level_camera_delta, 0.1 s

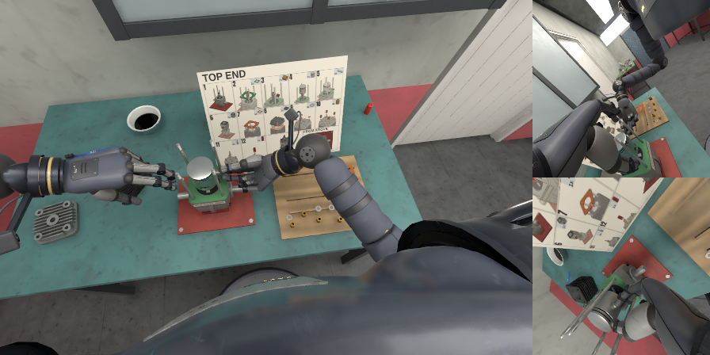R -99 546 292, -99 2 -13, -1 98 17, 20, tips 15 29 125, 24 64 125, 7 65 126, -10 40 66, -21 39 59. L -221 449 196, 41 91 12, -87 42 -24, 74, tips 15 -2 125, 24 -91 125, 6 -91 125, -10 -40 66, -21 -39 60. Base. Head -16 63. Camera 732, 0 89 45, 100 0 0

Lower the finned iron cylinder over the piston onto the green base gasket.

R492500498500500500501t500500500i500500500m500500500r500500500l500500500 L500500500500500500501t500501500i500500500m500499500r500500499l500500500 B500500500 E500500
